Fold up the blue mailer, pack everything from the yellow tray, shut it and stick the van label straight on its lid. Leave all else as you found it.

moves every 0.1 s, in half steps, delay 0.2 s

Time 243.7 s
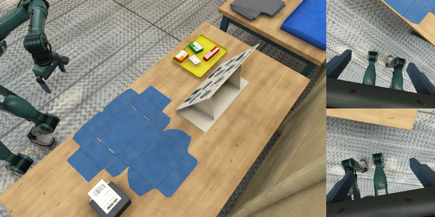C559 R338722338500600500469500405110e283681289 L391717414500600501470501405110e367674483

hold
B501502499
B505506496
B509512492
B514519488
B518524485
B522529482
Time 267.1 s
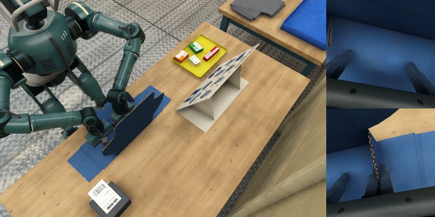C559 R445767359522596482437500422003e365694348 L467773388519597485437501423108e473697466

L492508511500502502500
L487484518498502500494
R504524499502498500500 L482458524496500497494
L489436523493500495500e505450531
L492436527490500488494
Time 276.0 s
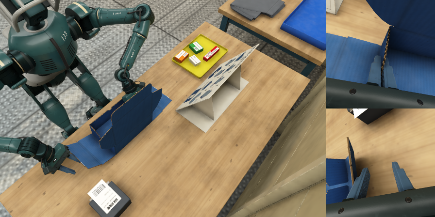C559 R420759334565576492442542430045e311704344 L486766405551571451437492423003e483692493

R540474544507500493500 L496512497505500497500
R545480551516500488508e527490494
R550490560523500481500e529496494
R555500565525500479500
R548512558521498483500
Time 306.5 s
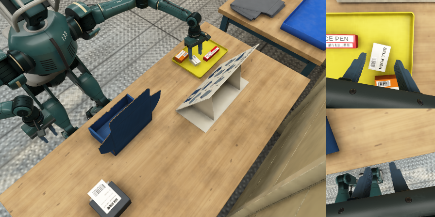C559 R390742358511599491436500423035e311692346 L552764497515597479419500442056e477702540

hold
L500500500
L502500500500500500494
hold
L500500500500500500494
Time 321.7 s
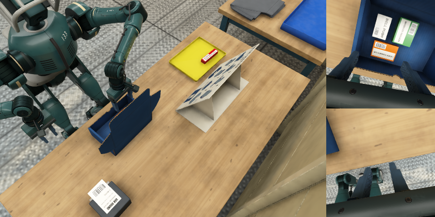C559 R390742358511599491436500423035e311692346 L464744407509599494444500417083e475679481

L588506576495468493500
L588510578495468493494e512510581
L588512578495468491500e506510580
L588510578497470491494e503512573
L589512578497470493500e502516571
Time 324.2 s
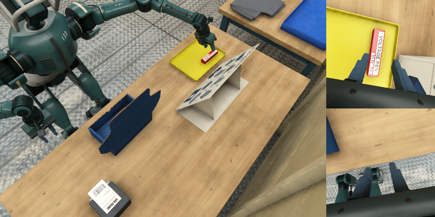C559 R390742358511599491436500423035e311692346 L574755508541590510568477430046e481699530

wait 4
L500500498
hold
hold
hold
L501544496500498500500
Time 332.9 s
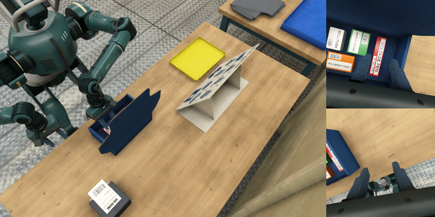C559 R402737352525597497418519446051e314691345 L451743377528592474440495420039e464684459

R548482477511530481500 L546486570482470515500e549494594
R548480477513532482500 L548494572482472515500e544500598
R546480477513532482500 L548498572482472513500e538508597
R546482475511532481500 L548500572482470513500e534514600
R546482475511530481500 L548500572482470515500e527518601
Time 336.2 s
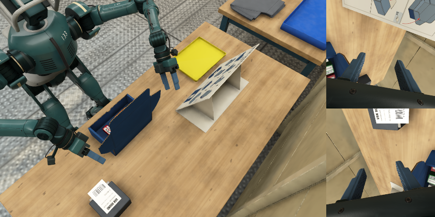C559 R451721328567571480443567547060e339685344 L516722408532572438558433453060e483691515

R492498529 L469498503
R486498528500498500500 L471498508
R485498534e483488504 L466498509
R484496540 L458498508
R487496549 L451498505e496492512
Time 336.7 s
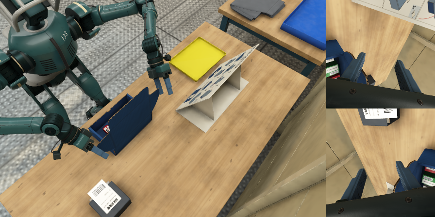C559 R450726335567571480442567546060e339686344 L510726407533572438557433453060e483692515

R493496549504500499500 L450498499497500504500e497490508
R498498540510498501500 L458500494499502510500e498492500
R503500531516494502500 L469502491499506518500
R505500523519492505500 L475502490501510520500
R503500521519490505500 L479502491501510520500
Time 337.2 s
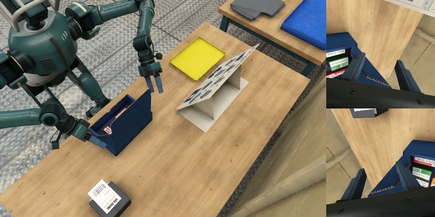C559 R447726345566573484441565548060e336684344 L499726408529573438559435452060e482691517

R502500514514494502500 L487500494
L494498497499502506500
R502498502 L498498500500500502500
hold
R502500502502498500500 L498500498500500502500
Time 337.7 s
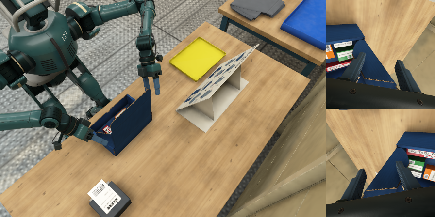C559 R447726348565576495437558552060e337686344 L496726407517576437563443448060e483691516

R503500507514494502500 L491500495498506514500
R504502513528490502500 L485500490496512528500
R506502517534488503500 L482500487495514534500
R506500517536486501500 L480500487495514536500
R509498520532488501500 L480498485495512532500
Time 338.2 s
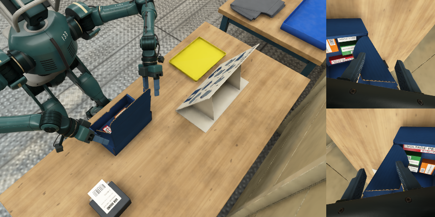C559 R448726350564576508433550555060e338687343 L494727405504576436567450445060e483693515

R513500518530492502500 L485498482498508530500
R517500521528492502500 L483498479498506528500
R517504523528492500495 L481502479496508528494
R518506531527492492500 L473504478486510526500
R514508539527490482494 L467508479476510523494
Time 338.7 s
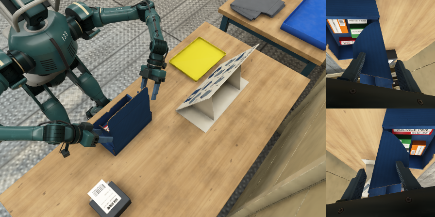C559 R451726355560572535427533560059e343694342 L489726401478572434573468440060e485698510

R502512543522490473500 L459514490469510516494
R486520542515490468494 L457518504464510509500e499548544
R480522538508490463500 L460524512464510501494
R483526534504488462494 L466524511462510496500
R488526528499488464500 L469526507463512492494
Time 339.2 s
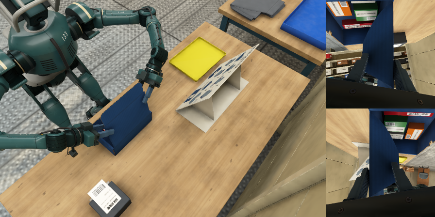C559 R451729365568551552428536559044e340705340 L480729399462550423572464441044e485709513

R488528527497488465494e477548503 L475524506465512491500
R491526523495488465500 L475526504467512489494
R491528521493486465496 L479524503465512489500
R493528521493486465500 L479528503468512487497
R493530521491488466496 L479526503468512485494
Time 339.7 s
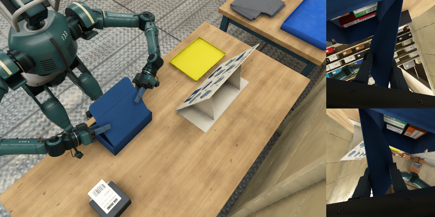C559 R448734372575527560438559551030e332718341 L472735401455527415562441449031e483723521

R495528519489488468500 L480526501468512483500
R495526518488488470494 L485522504470512481525e478562497
R496520514491492478500 L505516519482508487500e481544507
R497514510495496491494 L527508538493502493500e484524526
R504502503 L549504566503490492500e485494558
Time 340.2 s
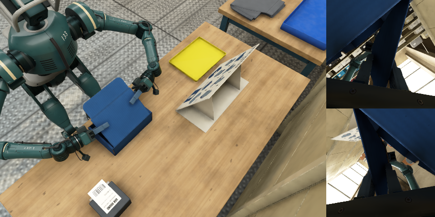C559 R446740376574511567453579539021e331732343 L468741402449510415547421462035e478738521

R509494497500498502494 L555506579509482491500e484476579
R507492495 L536504556e489474557
R504498499500500502497 L513502520502496498500
hold
hold
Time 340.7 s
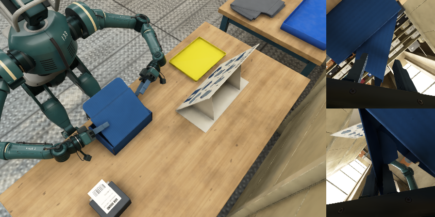C559 R447739376573510567455581538009e332734344 L478742416456516412546419463051e474738535

R500502500500500500497 L501486510506500485495
L501468522512502472500
L500456528515504464500
L496456526517504464500
L493456519517504464500
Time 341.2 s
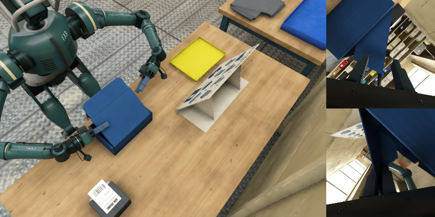C559 R447739376573510567454581537009e332733344 L478738419458526413535416458046e475733537

L488456514515504464500
L482456510515504464500
L479458503515504464500
L473462494515504464500
L470468487515504464500
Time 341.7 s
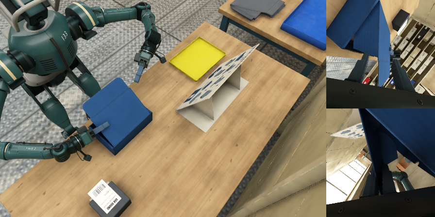C559 R447739376573510567454581537009e332733344 L475727423469551420505417445046e477721538

L466474481515504464500
L465478475515502464500
L464482472515502464500
L462486470515504464500
L462490470515504464500
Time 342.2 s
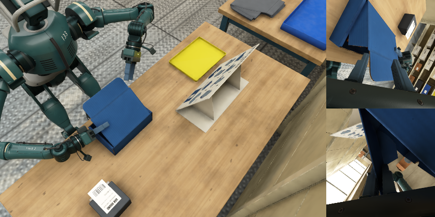C559 R447739376573510567454581537009e332733344 L467719419487569429478428434046e482714527

L464494468515504464500
L464496468515504464500
L465498466515504464500e495450414
L465500466515502464500e488446415
L467502467515502464500
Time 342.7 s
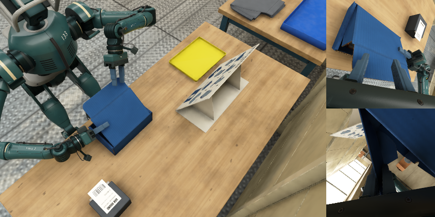C559 R447739376573510567454581537009e332733344 L457717411509579440455449427046e485704507

L467502467515504464500
L465502464515504464500
L465502464516504462500
L465502464515504464500
L463502462515502468500
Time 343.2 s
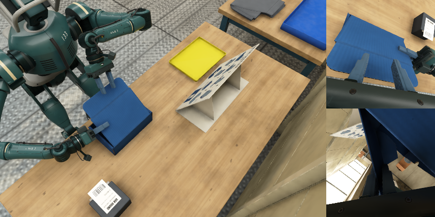C559 R447739376573510567454581537009e332733344 L449717402534580450441477423046e481691485

L461504462512502472500
L474502474507502483500
hold
L502500500500500500500
hold
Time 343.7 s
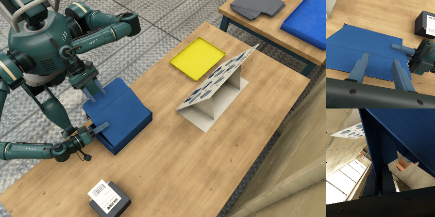C559 R447739376573510567454581537009e332733344 L441718394552575458437500422046e469683466

L498504502
L494518515500502500500
L490534529500504500500
L488548528
L487554516e505518497
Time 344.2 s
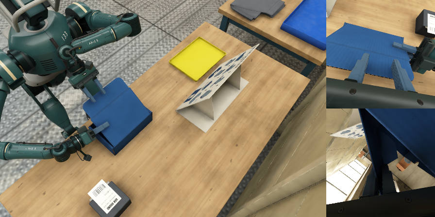C559 R447740376573510567454581537009e332733344 L440720396551574457436500423046e469684466

L493560505e503520492
R503496496 L500564498
L502570498
L502572498
R502494498 L509560491
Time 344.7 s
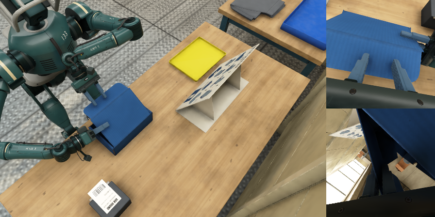C559 R447740376573511567455582536009e332733344 L439733399551574456435500424046e471689466

L523540479
L530522474
R500498502500500498500 L530514474
R493510507492500489500 L518518485
R486522512481498477500 L504528499e500508498
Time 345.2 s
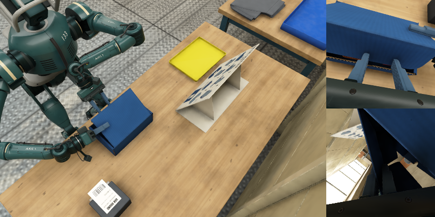C559 R448740376574511567455581537009e332733344 L443744395550575457435500424046e473696465

R486530514476498472500 L495532507
R486532512478498472500 L491528507
R488530510479498475500 L491524509
R491526509483498479500e491534517 L491520507
R493516507490498488500e496528514 L497510504
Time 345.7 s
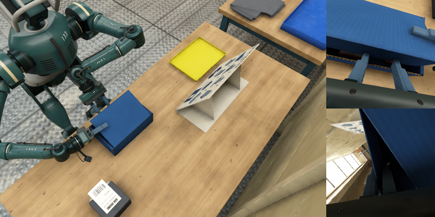C559 R446745377576507565472593523009e329739346 L442751395550575457435500424046e473699465

Re499514506
hold
hold
L493480505498500500500
L486458510500502500500
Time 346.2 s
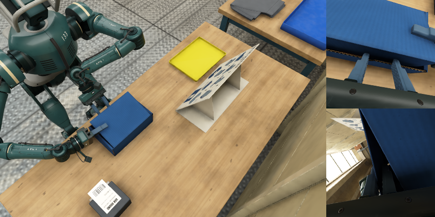C559 R445747378576505565479596517009e328743348 L441753397550575457435500424046e473700464

L493430505505502505500
L509416493511502510500
L542434474512500514500e510468528
L568470462510500514500
R500504500 L562506467507500509500
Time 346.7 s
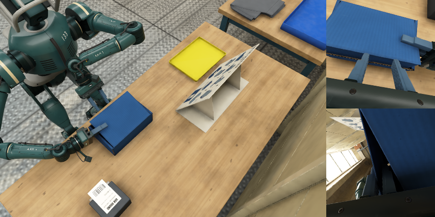C559 R445747378576505565479596516009e328743348 L441739397546579459434500425046e473695466

R500504500500498500516 L533528481
R499500496 L512524490
R492496489500502498500e491506505
R469502463500512500500e458508510
R445506437500524500500e425506517 L498500500
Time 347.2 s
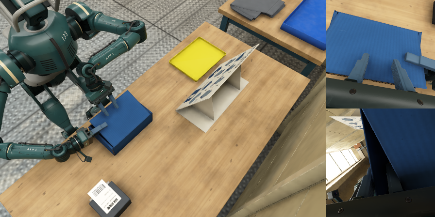C559 R445747378575505566479596516024e328743348 L451741391541583463434499425046e475696470

R431506421500532500500e404500522
R428506416500536500500e401498530 L498502500
R428502414500540500500e406498537 L498514502
R433492417500540502500e414492538 L495528505
R456462431500540500500e434474523 L493538507
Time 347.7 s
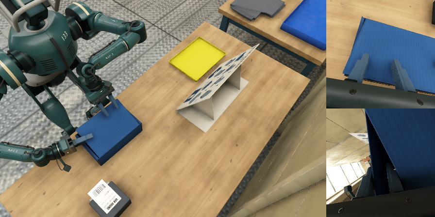C559 R430746362589505546484597521024e310744352 L451741391542583463434499425046e475696469

R479434448500538498500e455452503 L493542507
R496444475500524498500 L493542505
R500472488 L495548507
R502488488500504498500 L499558508
L499564508
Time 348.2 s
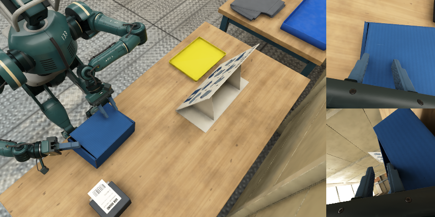C559 R422738350598506520489596524026e295736356 L450746391542581460434497425046e476699469

L499564508
hold
R502502498500500500500 L502502498502500500500
hold
hold
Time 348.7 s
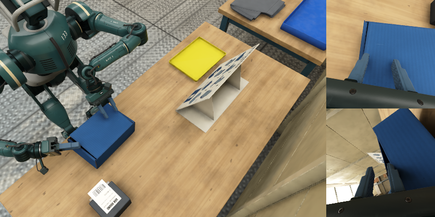C559 R422739350598507520488597523026e295736356 L449746391542580456435493425046e477701470

hold
hold
hold
hold
R497512493507500497500 L495512495509500497500
